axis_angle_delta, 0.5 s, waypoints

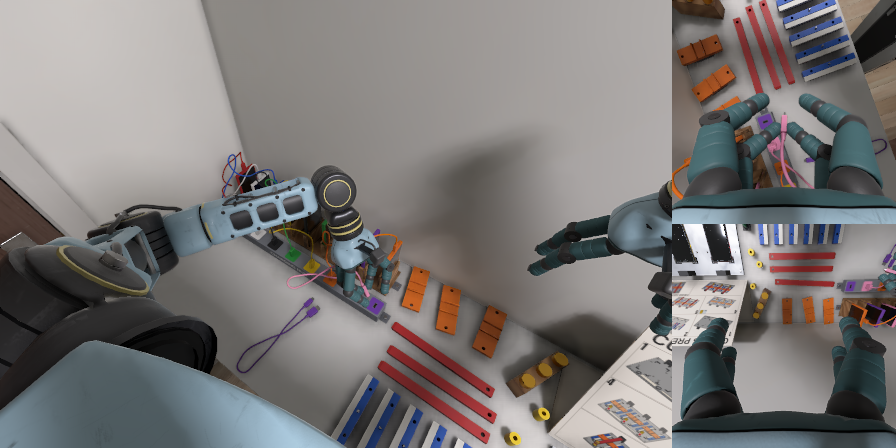R 453 -110 427, 0 0 -100, 0 100 0, 112, tips 19 -66 131, 19 66 131, -19 66 131, -19 -66 131. L 391 159 210, -15 -48 -86, -94 35 -4, 30, tips 19 23 131, 19 -23 131, -19 -9 131, -19 9 131. Base. Camera 117 44 773, 52 36 -78, 57 -82 0

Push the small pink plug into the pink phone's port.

right position: 0.0 0.0 0.0; rotation: 0.99 0.14 0.04 0.1
left position: 3.2 4.9 5.4; rotation: 0.48 -0.36 -0.80 35.0; gripper: 2.9; index: 0.0 0.0 0.0; middle: 0.0 1.1 -0.5; ring: 0.0 -1.2 -0.5
base: 0.0 0.0 0.0
